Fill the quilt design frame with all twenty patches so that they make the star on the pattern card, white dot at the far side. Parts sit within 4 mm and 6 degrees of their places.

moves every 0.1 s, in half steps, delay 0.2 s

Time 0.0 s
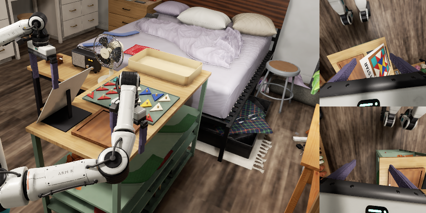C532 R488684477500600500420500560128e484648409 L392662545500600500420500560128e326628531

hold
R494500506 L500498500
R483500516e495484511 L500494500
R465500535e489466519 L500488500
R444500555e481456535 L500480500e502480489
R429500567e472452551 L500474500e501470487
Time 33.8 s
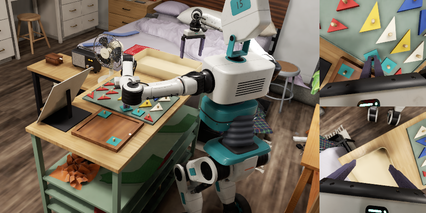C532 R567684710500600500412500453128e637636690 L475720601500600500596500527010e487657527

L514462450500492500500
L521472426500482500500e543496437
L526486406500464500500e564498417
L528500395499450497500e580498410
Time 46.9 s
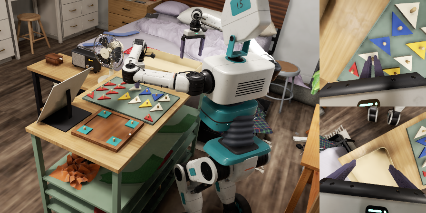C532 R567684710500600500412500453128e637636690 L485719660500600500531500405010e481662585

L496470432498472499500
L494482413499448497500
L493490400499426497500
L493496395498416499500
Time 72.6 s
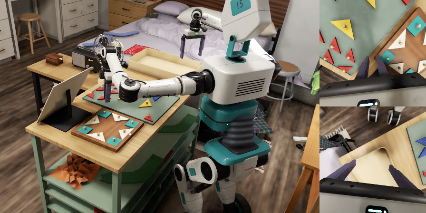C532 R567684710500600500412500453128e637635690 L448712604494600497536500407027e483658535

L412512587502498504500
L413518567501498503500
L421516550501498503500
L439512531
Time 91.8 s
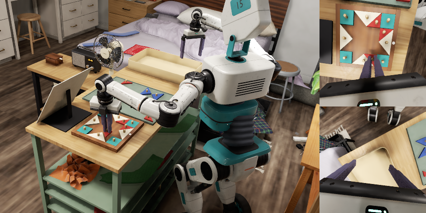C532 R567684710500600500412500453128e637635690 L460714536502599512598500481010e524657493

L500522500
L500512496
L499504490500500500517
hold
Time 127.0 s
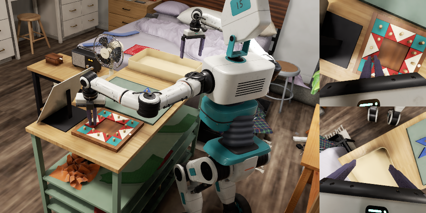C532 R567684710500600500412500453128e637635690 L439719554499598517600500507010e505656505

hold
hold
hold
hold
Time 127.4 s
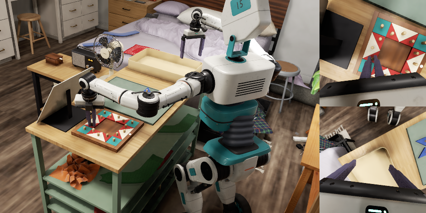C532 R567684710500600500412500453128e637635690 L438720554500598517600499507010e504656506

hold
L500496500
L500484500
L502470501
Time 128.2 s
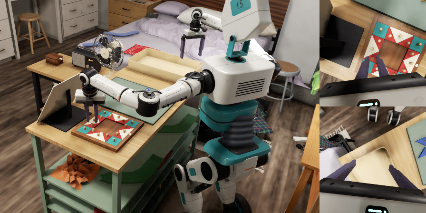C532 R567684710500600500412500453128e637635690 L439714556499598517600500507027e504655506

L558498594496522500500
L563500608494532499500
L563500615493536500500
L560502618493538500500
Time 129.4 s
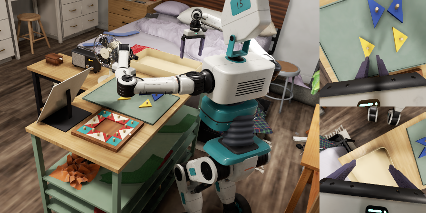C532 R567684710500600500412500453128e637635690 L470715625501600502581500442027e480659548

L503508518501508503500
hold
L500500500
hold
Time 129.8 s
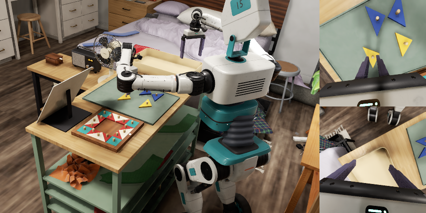C532 R567684710500600500412500453128e637635690 L471717633500600500574500433027e478660559

L500502500
L500516500
L501530498
L501528498
L500514500500500500473
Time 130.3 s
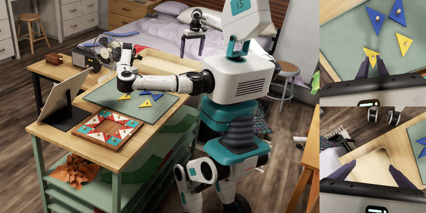C532 R567684710500600500412500453128e637635690 L471718633500600500574500433027e478660558

L500506500
hold
hold
hold
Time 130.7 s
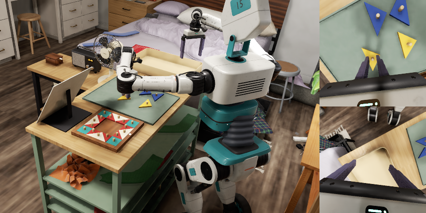C532 R567684710500600500412500453128e637635690 L471722633500600500574500433027e478661558

hold
L500496500
L500486500
L498474499
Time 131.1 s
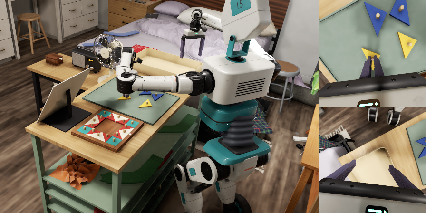C532 R567684710500600500412500453128e637635690 L471722633500600500574500433010e478661558

L497464489
L492460474
L486462450
L480470425
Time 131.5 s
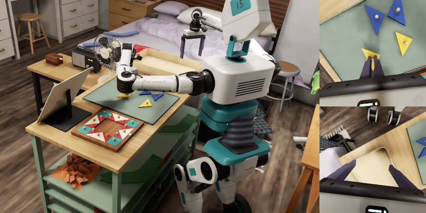C532 R567684710500600500412500453128e637635690 L471716631500600500574500433010e478660557

L474482405
L472490392
L471496386498498499500
L471500386
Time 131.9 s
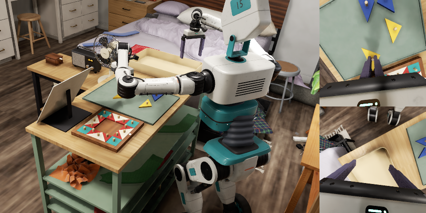C532 R567684710500600500412500453128e637635690 L466710613499600501574501433010e481658544

L468502387498498499500
L468502387e547496423
L470506388e550500430
L471510389e549502438
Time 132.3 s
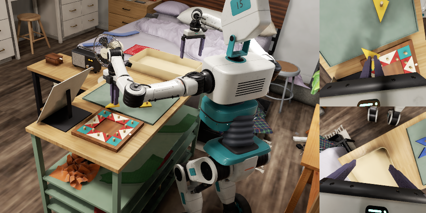C532 R567684710500600500412500453128e637635690 L459710588500600500575500434010e490656523

L472512399498498499500
L476512416
L484512441
L491510464
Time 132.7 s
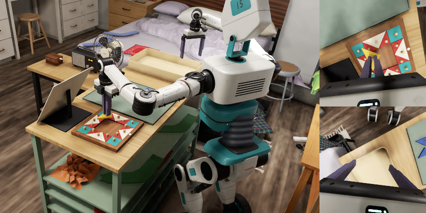C532 R567684710500600500412500453128e637635690 L453712565501600500576500435010e500656509

L496506484
hold
hold
hold
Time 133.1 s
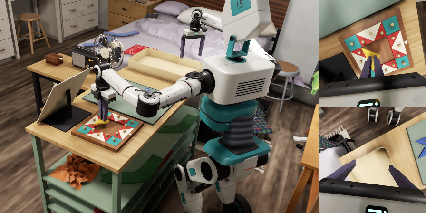C532 R567684710500600500412500453128e637635690 L452714558500600500576500435010e504656506

L500516500
L498532499502498501500
L498530499
L499522502
L496512502
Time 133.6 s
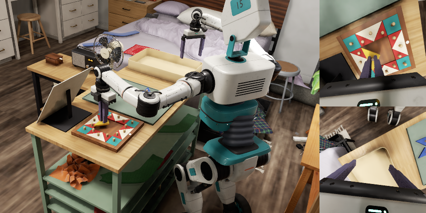C532 R567684710500600500412500453128e637635690 L452718558500600500576500435010e505655505

L495506504500500500517
L496502502
hold
hold
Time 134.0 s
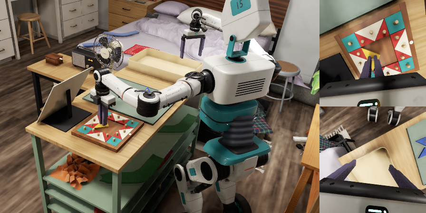C532 R567684710500600500412500453128e637635690 L451721559500600500576500436010e504655506

hold
hold
L500496500
L500484500
L502470501
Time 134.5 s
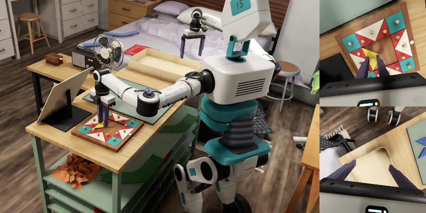C532 R567684710500600500412500453128e637635690 L451721559500600500577500436027e504655506

L507464511
L516464528e489504510
L530474555498504499500e480508518
L542486581500508500500e471504529
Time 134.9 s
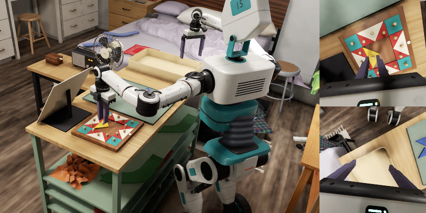C532 R567684710500600500412500453128e637635690 L451715560500600501577500436027e504655506

L555494603500514500500e461502542
L563500615500518500500e451504557
L566500622500522500500
L566500622501522498500
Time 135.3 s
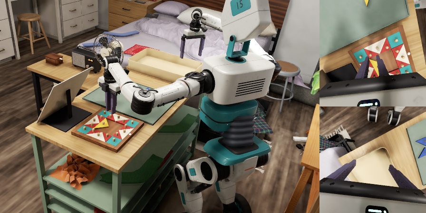C532 R567684710500600500412500453128e637636690 L460712576500600500572500431027e498656512

L566500622501522498500
L566500622501522498500
L566500622501522498500
L565502621501522498500e467504620
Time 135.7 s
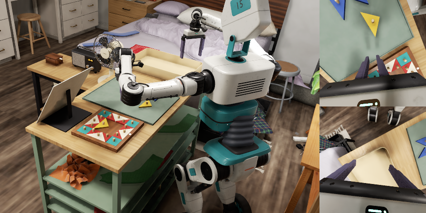C532 R567684710500600500412500453128e637635690 L474711603500600499560500420027e486657530

L566508622503522499500e478500622
L566514619502520501500
L557516607502520501500
L548516590503520499500
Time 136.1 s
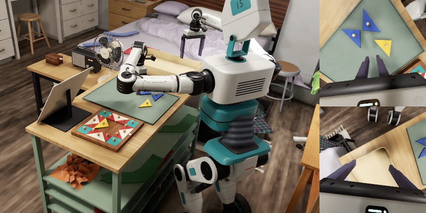C532 R567684710500600500412500453128e637635690 L489712630500600499546499411027e478658557

L534514563503516499500
L520512540502510501500
L507508519
L501504505503502499500
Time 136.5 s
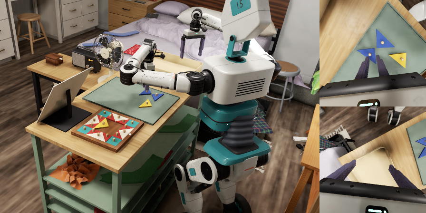C532 R567684710500600500412500453128e637635690 L500715650500600499533499406027e479660579

hold
hold
L499516497500500500500
L499532497
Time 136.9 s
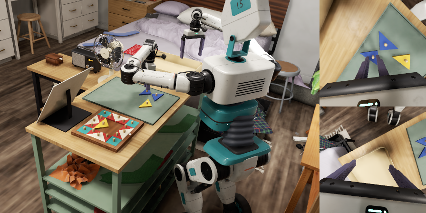C532 R567684710500600500412500453128e637635690 L501717652500600500531500405027e480660581

L501528498
L501516498500500500473
hold
hold
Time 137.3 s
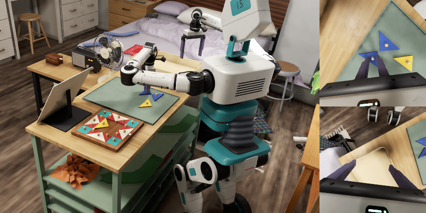C532 R567684710500600500412500453128e637635690 L501721652500600500531500405027e480662580

hold
hold
hold
L499498502
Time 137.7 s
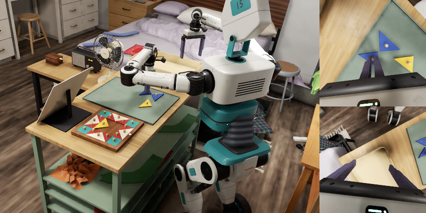C532 R567684710500600500412500453128e637635690 L501722652500600500531500405010e480663580

L499488502
L499474497
L496462488
L489458472
L477464446498492499500
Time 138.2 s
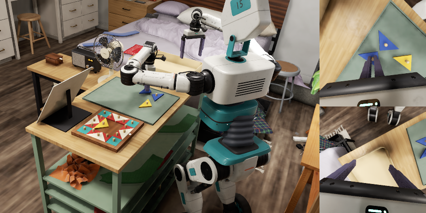C532 R567684710500600500412500453128e637635690 L500718651500600500531500405010e480662580

L465472423498482499500
L455480400500466500500
L450490386498452499500
L448496382498446499500
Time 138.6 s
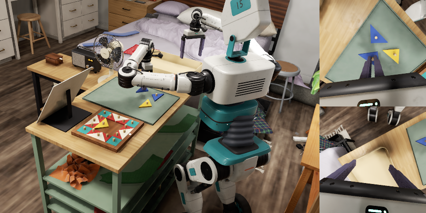C532 R567684710500600500412500453128e637635690 L494711638500600501540501408010e478659569

L448500382498446499500
L448500382498446499500
L449500380497446501500
L449500380497446501500
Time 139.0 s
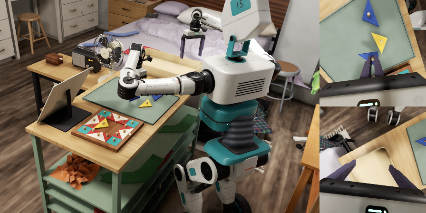C532 R567684710500600500412500453128e637635690 L483710612500600501573501432010e481658541

Re500500500 L448500382498446499500e559500407
L445500382500446500500
L446502381499446502500
L449506380497446501500
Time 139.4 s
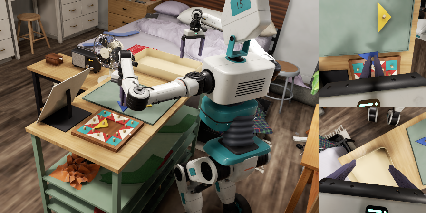C532 R567684710500600500412500453128e637635690 L472710586501600501594500467010e493656517

L448510385497446501500e552502452
L453514397497446501500
L461514411500448500500
L473510437499460502500
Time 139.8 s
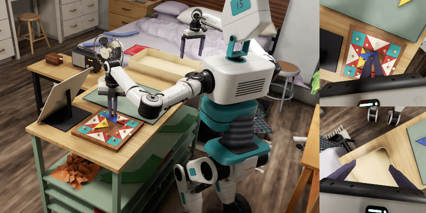C532 R567684710500600500412500453128e637636690 L461712560500600501600500508010e507656504

L482508464499476502500
L493506484497490501500
hold
hold
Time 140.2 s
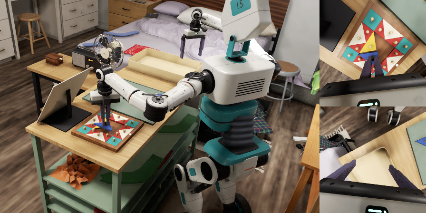C532 R567684710500600500412500453128e637636690 L455714548500600500594500534010e512656500

L499500502500500500500
L499502502
L499516502
L498530499
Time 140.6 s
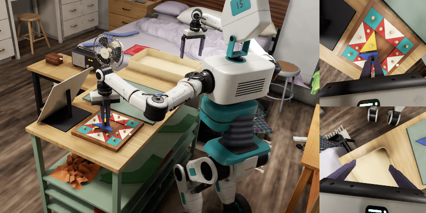C532 R567684710500600500412500453128e637636690 L455714548500600500594500534010e512655500

L498530499
L500522500
L499512497
L498504496500500500517
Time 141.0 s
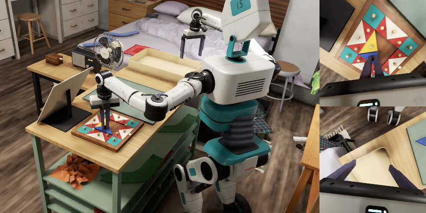C532 R567684710500600500412500453128e637636690 L455720548500600500594500534010e512655500

hold
hold
hold
L500498500
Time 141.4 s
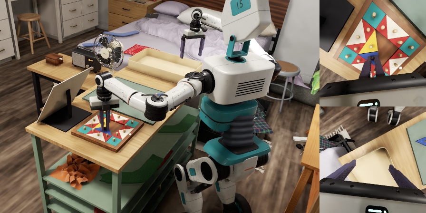C532 R567684710500600500412500453128e637636690 L455721547500600500594500534024e513655499

L500486500e501508498
L502472501
L507464511
L518464525500502500500
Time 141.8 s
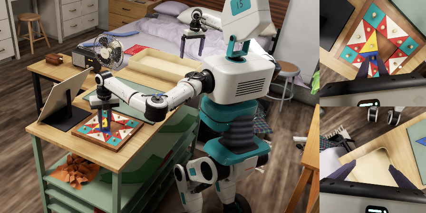C532 R567684710500600500412500453128e637635690 L455719547500600500594500534027e513656499

L532474547500510500500
L547486568500524500500
L563494589500546500500e475506518
L572498602501564498500e460510532
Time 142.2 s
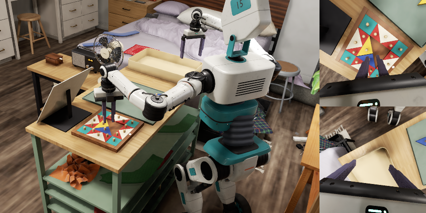C532 R567684710500600500412500453128e637635690 L460712555500600500596500528027e511655500

L571500606501572498500
L573500607501574498500
L576500607501574498500
L574502606501574498500
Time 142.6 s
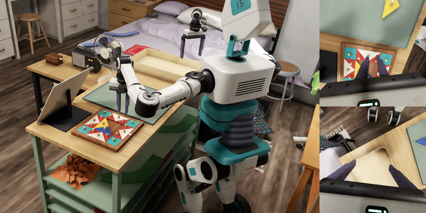C532 R567684710500600500412500453128e637635690 L475712577499600500598501481027e503656506

L573508607501574498500
L572514605501572498500
L565516593501572498500
L555516580501570498500
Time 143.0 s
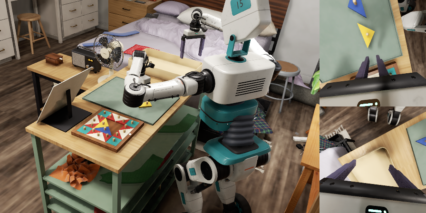C532 R567684710500600500412500453128e637635690 L491713601500600500572500431027e489656524

L539514556503552499500
L524512533503532499500
L510506515503516499500
L501502505500504500500
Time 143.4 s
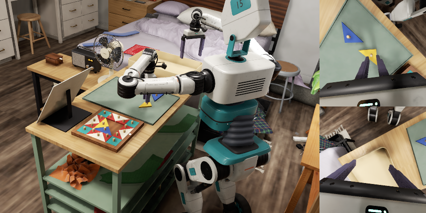C532 R567684710500600500412500453128e637635690 L502716616500600500535500406027e481658544

hold
hold
L499518497
L499534497
